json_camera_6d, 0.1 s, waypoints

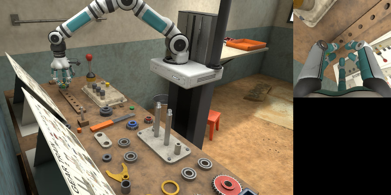R -471 -88 1200, -3 89 45, -84 22 -49, 36, tips 0 -26 147, 25 -8 146, 15 21 146, -15 21 146, -25 -8 146. Base. Camera 572, 4 -89 -45
{"arm": {"position": [-0.471, -0.088, 1.200], "rotation": [0.542, 0.393, -0.743, -0.840, 0.223, -0.495], "gripper": 0.036, "thumb": [0.000, -0.026, 0.147], "index": [0.025, -0.008, 0.146], "middle": [0.015, 0.021, 0.146], "ring": [-0.015, 0.021, 0.146], "little": [-0.025, -0.008, 0.146]}, "base": [0.000, 0.000, 0.000]}

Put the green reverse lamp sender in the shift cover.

{"arm": {"position": [-0.499, -0.093, 1.244], "rotation": [0.748, 0.323, -0.579, -0.662, 0.314, -0.680], "gripper": 0.036, "thumb": [0.000, -0.026, 0.147], "index": [0.024, -0.008, 0.146], "middle": [0.016, 0.021, 0.147], "ring": [-0.016, 0.021, 0.146], "little": [-0.025, -0.008, 0.146]}, "base": [0.000, 0.000, 0.000]}
